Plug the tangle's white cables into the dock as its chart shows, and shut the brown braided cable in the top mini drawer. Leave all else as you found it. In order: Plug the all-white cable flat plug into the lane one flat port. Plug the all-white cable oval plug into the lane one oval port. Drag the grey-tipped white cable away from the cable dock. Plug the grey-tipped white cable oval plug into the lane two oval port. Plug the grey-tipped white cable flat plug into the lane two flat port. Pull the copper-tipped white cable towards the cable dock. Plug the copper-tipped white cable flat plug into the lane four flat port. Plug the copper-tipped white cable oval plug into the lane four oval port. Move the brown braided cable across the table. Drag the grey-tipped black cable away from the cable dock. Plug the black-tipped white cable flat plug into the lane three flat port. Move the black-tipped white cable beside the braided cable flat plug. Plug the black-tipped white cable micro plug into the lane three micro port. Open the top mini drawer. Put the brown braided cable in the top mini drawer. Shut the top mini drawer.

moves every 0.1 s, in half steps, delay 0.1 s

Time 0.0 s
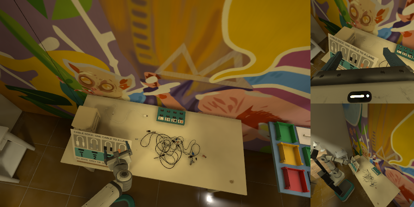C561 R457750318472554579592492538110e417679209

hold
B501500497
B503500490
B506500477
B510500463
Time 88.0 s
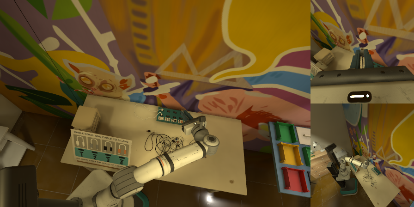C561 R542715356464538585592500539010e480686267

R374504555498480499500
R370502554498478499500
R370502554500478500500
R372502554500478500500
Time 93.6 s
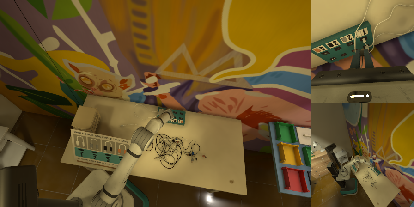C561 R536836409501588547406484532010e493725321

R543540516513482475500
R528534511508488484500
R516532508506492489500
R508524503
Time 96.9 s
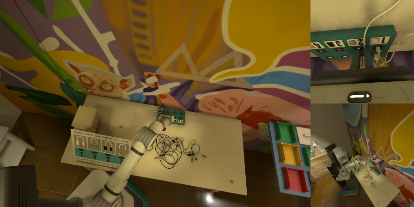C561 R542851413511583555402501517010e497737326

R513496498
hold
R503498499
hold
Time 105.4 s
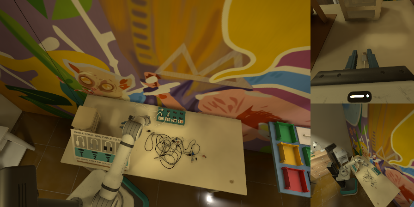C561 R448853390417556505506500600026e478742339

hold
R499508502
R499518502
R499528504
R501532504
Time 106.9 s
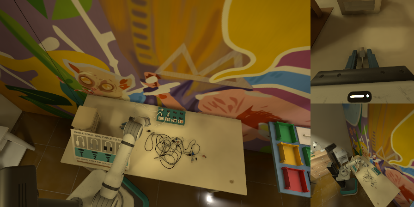C561 R448861391417556505506500600026e479750341

R500500500
hold
hold
hold
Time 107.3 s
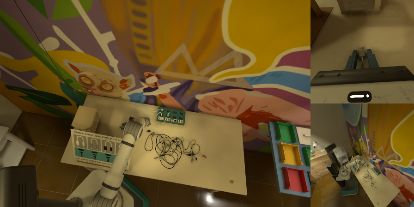C561 R448862391417556505506500600026e479750341

hold
hold
R500500500500500500474
hold
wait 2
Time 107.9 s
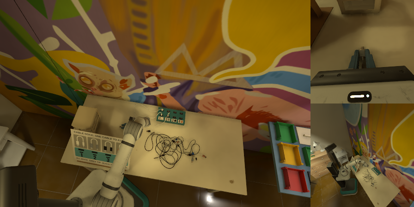C561 R448862392417556505506500600015e479750341

hold
hold
R501488498501498496500
R502474501504494493500
R504452508510490489500
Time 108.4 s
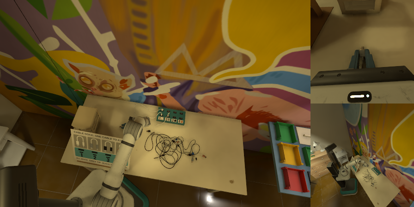C561 R449860391418557505505499600014e479749341

R508436515514486484500
R515420526515482480500
R519410538516480476500
R522408547519478475500
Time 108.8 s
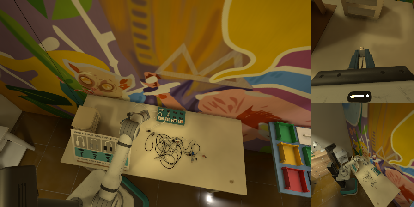C561 R451845396426567502493488599014e475737337

R525410553521478475500
R528412556521478475500
R530412556520478473500
R536414556520478473500
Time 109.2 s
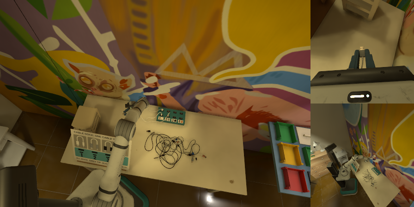C561 R457826408440580503473477593014e470726333

R545420555519478475500
R558428553521480475500
R570436551521480475500
R581444548522478473500
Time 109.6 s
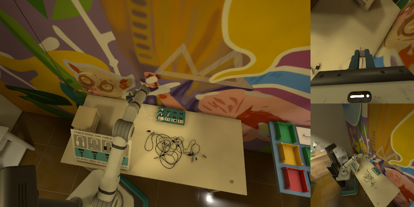C561 R467809419456589507453470583014e468723332

R588454546520478473500
R590472541520478473500
R591494530522478473500
R594522517522478473500
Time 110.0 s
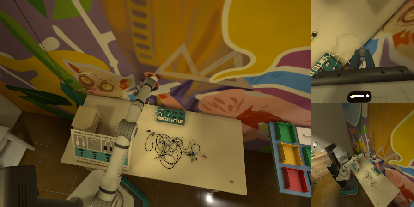C561 R486800429472595515434470569014e472727333

R595544506522478473500
R593560499522478473500
R590568494520480473500
R591568492520480473500
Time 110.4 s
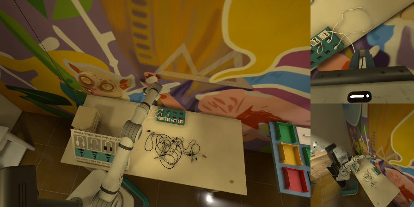C561 R507810430487595527419474552014e478729332

R589568492519478475500
R589568487521478475500
R587570485522480473500
R583566484519482475500
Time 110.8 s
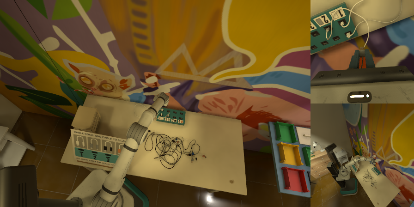C561 R526825429499592540408484535014e486732330

R577564484518482477500
R566560484515484480500
R554554484512486483500
R537546491510490489500
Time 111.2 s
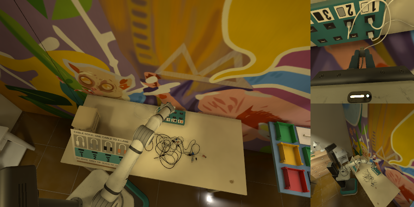C561 R542838426508585551402496521014e494738329

R523538495507496492500
R509528497
R501516498
R501508498
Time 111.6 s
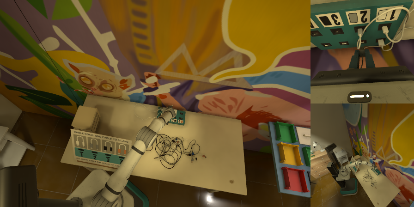C561 R547846425510583555402501517014e498743329

R500502500
hold
hold
R498506499502498501500
R498512499
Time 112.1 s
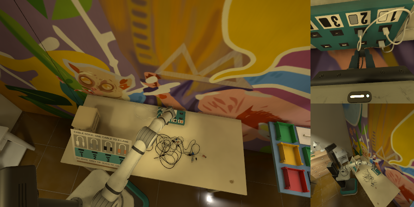C561 R547847425510583555402500518014e498744329

R501514498
R501512498
R500508500
R500506500
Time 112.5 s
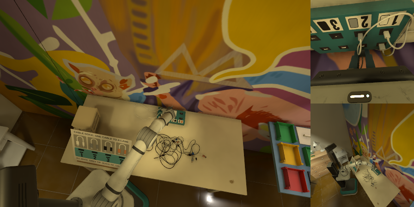C561 R547849425509582556401500517014e498746330

hold
hold
R498504499
R496504499
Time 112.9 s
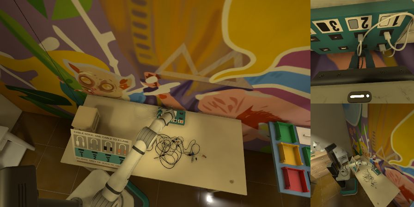C561 R547850425510582556401500517014e499746330

R494504498
hold
R494504500
hold
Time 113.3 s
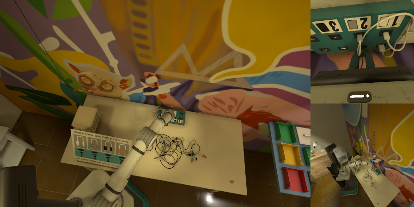C561 R546850425510582556401500517014e498746330

R496506499
R498508499
R501510498
hold
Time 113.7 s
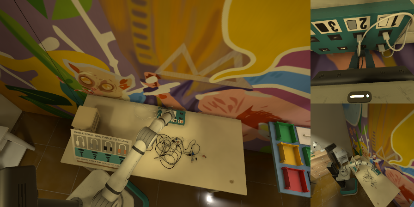C561 R546850425510582557401500517014e498746330

R503510499
hold
hold
R501506498
R499502497
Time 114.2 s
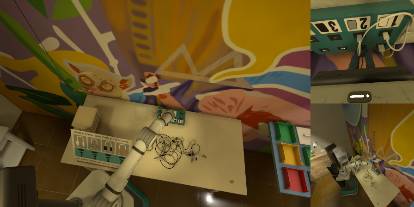C561 R546850425509582557401499516014e499746330

hold
R499504497
R501504498
hold
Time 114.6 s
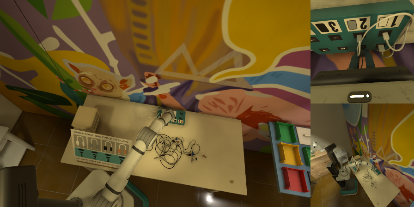C561 R546850424510582556401500517014e498746330

R503504497
R505504497
R505504497
R505504497
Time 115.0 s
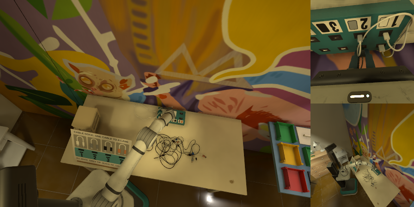C561 R547850424509582556401500517014e499746330

R501504498
hold
R498504499
R498506499
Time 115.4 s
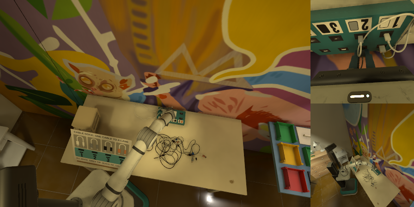C561 R547851424509582556401500517014e499747330

hold
hold
R498504499
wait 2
R498508499
R498512499
R498516499
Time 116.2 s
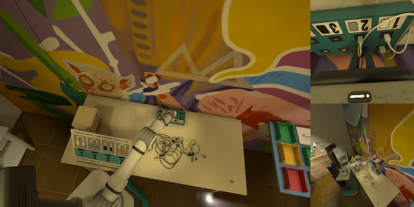C561 R547851424510582556401500517014e499747330

R498514499
R498518499
R498522499
hold
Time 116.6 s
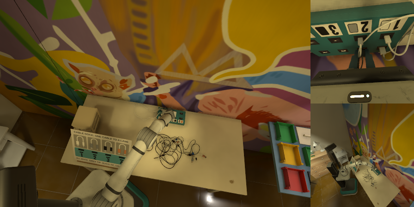C561 R546852424510582557401500517014e499748330

hold
hold
R498508499
R498504499
R498502499
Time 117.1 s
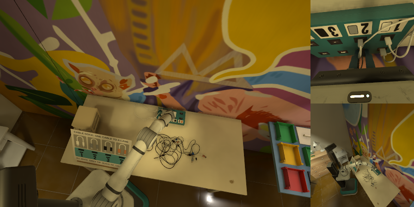C561 R547853424510582557401500517014e499748330

R498500499
hold
hold
R498498499
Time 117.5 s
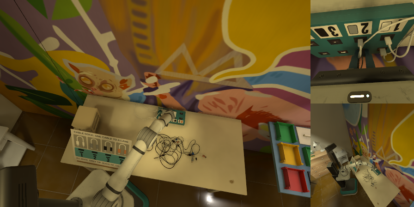C561 R547853424510582556401500517014e499748330

hold
hold
R498496499
hold
hold
R498496499500500500511
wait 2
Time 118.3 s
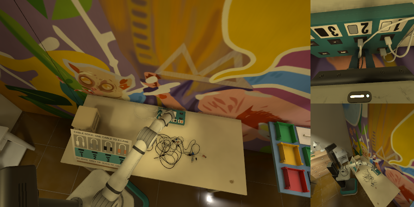C561 R546853424510582556401500517014e499748330

hold
hold
hold
hold
R499490496
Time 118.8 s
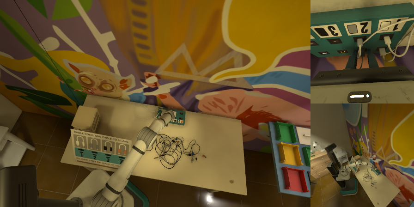C561 R546853424510582556401500517025e499748330

R499478489
R497464482499500502500
R496456473499502504500
R497456463492508510500
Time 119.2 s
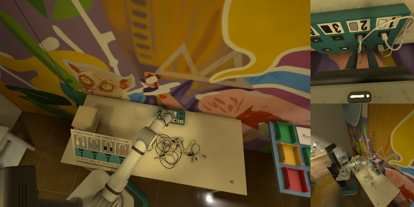C561 R546847422509583556401499517025e498743328

R498464455488516517500
R499480445481524525500
R500494437477528532500
R502500431473534537500
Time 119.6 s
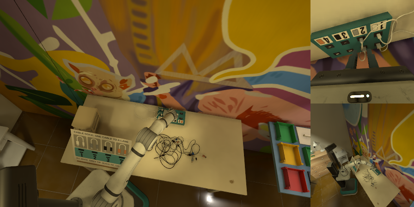C561 R546841411503589546406488531025e498734324

R501500427470536540500
R498500423469538542500
R498500423469538542497
R498498425468538544500
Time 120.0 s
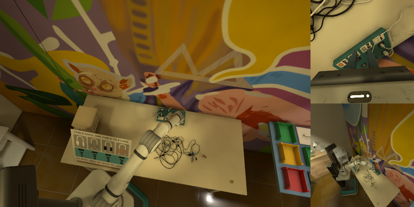C561 R546841395486595527425472560025e503734320

R498498425468538544500
R498496423468538544500
R498496425469538542500
R498496430469538542500
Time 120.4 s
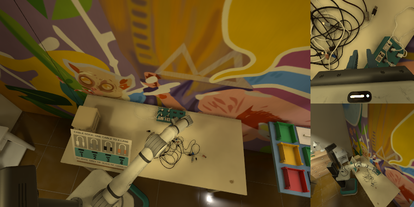C561 R546840378461591512456470584022e510738316

R496500435468538544500
R497510446468538544500
R496522461471536543500
R495532477473532537500
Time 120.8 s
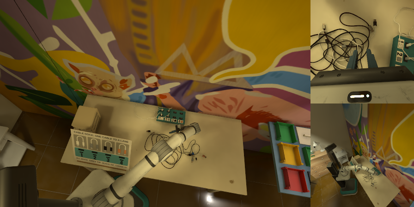C561 R545841366436577507490483598022e519747312

R495536490477528532500
R495530496484522522500
R498522499491514514500
R497508501496506507500
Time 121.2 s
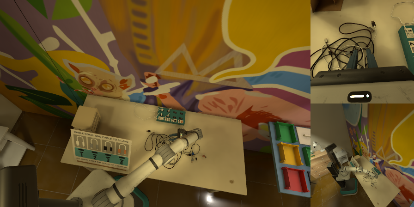C561 R545848363423563510511499599022e525763310

hold
R500500500
hold
R500502500500500500497
R500508500
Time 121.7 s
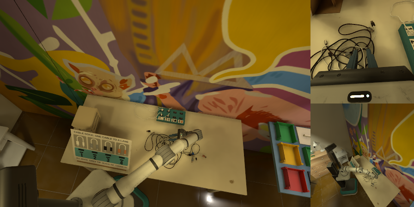C561 R544849363422561510513500599022e525766310

R502518501
R503532503500500500495
R503538503
R501530503
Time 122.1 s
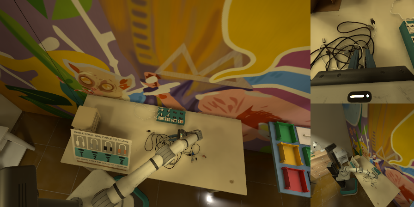C561 R545853364422561510513500599017e526770310

R500518500
R500508500
R500504500
hold
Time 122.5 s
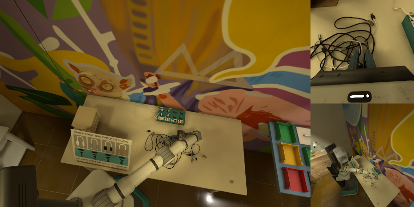C561 R545857364422561510513500599017e526775310

hold
R500498500500500500483
hold
hold
hold
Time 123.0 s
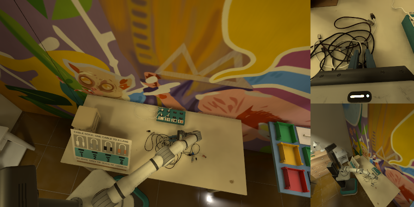C561 R545858364422561510513500599015e526775310

hold
hold
hold
hold
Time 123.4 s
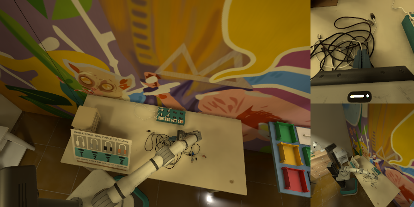C561 R545858364422561510513500599001e526775310

R499490497
R497480497
R492466491500502500500
R485454487
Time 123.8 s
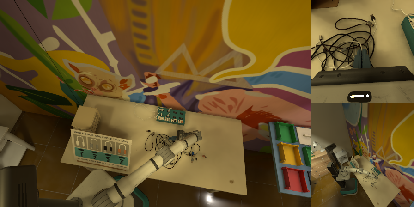C561 R545855364422561510513500599001e526772310

R478440478501502503500
R474434470501504503500
R471432467
R471430467499502502500
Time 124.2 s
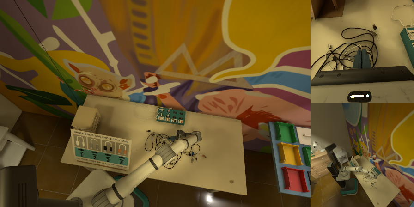C561 R540844359421560512515500599001e524755308

R472428470501502504500
R476428471501502504500
R479426474499502504500
R480424477499504502500
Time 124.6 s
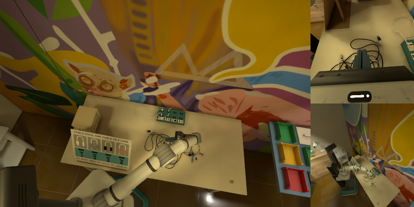C561 R535829353420559514517500598001e520737303

R484432478
R487444481501502503500
R491460489
R494474492499500502500
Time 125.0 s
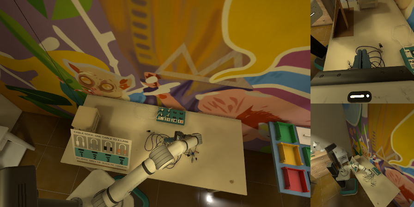C561 R531814348420558516520500598001e515724297

hold
hold
hold
hold
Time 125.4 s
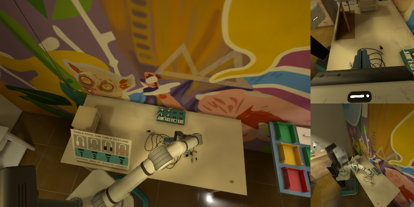C561 R530811347420558516520500598001e514722296

R498498499
R500496500
R502490501
R506480502499500502500
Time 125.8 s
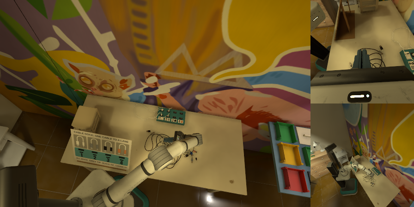C561 R530811347420557516520500598001e514722296

R509466503501500503500
R511456504501500503500
R513446504501500504500
R515440505
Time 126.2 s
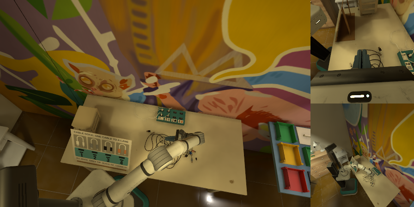C561 R532804348419556516520500598001e514720295

R516438508501500503500
R515440507501500504500
R513448504501500504500
R511460504
